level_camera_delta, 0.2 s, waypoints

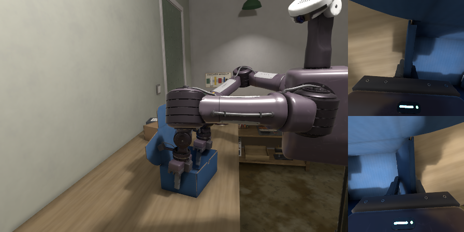R 100 474 1016, -14 99 8, 49 0 87, 36. L -9 481 824, -13 99 8, 49 0 87, 10. Base. Camera 519, -1 23 97, 100 5 0

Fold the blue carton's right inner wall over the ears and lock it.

R500501504500500500490 L500504500500500500497 B500500500
